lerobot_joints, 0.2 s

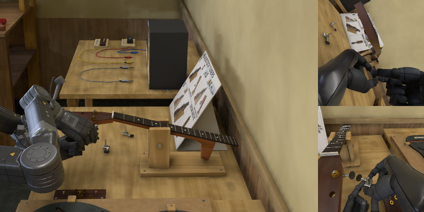R joints 102 35 -77 126 51 -103 134, 506 -78 159, 35 40 -85, 75 -66 0, 12, tips 16 27 124, 16 63 126, 7 45 65, -10 42 58, -22 41 53. L joints 63 11 -89 114 132 97 2, 497 -67 147, 75 -60 27, -63 -77 5, 5, tips 15 -33 124, 16 -61 126, 7 -44 66, -10 -40 58, -21 -40 53. Torso joints 175. Base. Camera 295 -1468 865, 28 88 -39, 96 -30 2
{"right_j1.pos": 101.7, "right_j2.pos": 34.6, "right_j3.pos": -76.9, "right_j4.pos": 125.9, "right_j5.pos": 50.8, "right_j6.pos": -103.2, "right_j7.pos": 133.8, "right_grip.pos": 12, "right_thumb_x.pos": 16.0, "right_thumb_y.pos": 26.9, "right_thumb_z.pos": 124.4, "right_index_x.pos": 15.6, "right_index_y.pos": 62.9, "right_index_z.pos": 125.9, "right_middle_x.pos": 6.8, "right_middle_y.pos": 44.8, "right_middle_z.pos": 64.7, "right_ring_x.pos": -10.0, "right_ring_y.pos": 41.9, "right_ring_z.pos": 58.2, "right_little_x.pos": -21.9, "right_little_y.pos": 40.8, "right_little_z.pos": 52.9, "left_j1.pos": 63.4, "left_j2.pos": 10.9, "left_j3.pos": -88.8, "left_j4.pos": 114.2, "left_j5.pos": 132.4, "left_j6.pos": 97.3, "left_j7.pos": 1.6, "left_grip.pos": 5, "left_thumb_x.pos": 15.4, "left_thumb_y.pos": -32.6, "left_thumb_z.pos": 124.4, "left_index_x.pos": 15.9, "left_index_y.pos": -61.0, "left_index_z.pos": 126.0, "left_middle_x.pos": 6.5, "left_middle_y.pos": -44.0, "left_middle_z.pos": 65.9, "left_ring_x.pos": -9.6, "left_ring_y.pos": -40.0, "left_ring_z.pos": 58.4, "left_little_x.pos": -21.4, "left_little_y.pos": -40.4, "left_little_z.pos": 52.9, "t1.pos": 175.4, "forward.pos": 0.0, "left.pos": 0.0, "turn_left.pos": 0.0}

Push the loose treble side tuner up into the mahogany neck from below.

{"right_j1.pos": 101.7, "right_j2.pos": 34.6, "right_j3.pos": -76.9, "right_j4.pos": 125.8, "right_j5.pos": 50.7, "right_j6.pos": -103.2, "right_j7.pos": 133.8, "right_grip.pos": 11, "right_thumb_x.pos": 15.0, "right_thumb_y.pos": 26.9, "right_thumb_z.pos": 124.4, "right_index_x.pos": 15.5, "right_index_y.pos": 63.9, "right_index_z.pos": 125.9, "right_middle_x.pos": 6.8, "right_middle_y.pos": 44.9, "right_middle_z.pos": 64.1, "right_ring_x.pos": -10.0, "right_ring_y.pos": 42.9, "right_ring_z.pos": 57.2, "right_little_x.pos": -22.0, "right_little_y.pos": 41.7, "right_little_z.pos": 51.9, "left_j1.pos": 63.4, "left_j2.pos": 10.9, "left_j3.pos": -88.8, "left_j4.pos": 114.2, "left_j5.pos": 132.4, "left_j6.pos": 97.3, "left_j7.pos": 1.6, "left_grip.pos": 0, "left_thumb_x.pos": 16.4, "left_thumb_y.pos": -43.6, "left_thumb_z.pos": 121.3, "left_index_x.pos": 17.9, "left_index_y.pos": -48.0, "left_index_z.pos": 122.0, "left_middle_x.pos": 6.5, "left_middle_y.pos": -44.0, "left_middle_z.pos": 63.5, "left_ring_x.pos": -9.6, "left_ring_y.pos": -41.0, "left_ring_z.pos": 56.6, "left_little_x.pos": -21.4, "left_little_y.pos": -41.3, "left_little_z.pos": 51.3, "t1.pos": 175.4, "forward.pos": 0.0, "left.pos": -0.1, "turn_left.pos": 0.0}
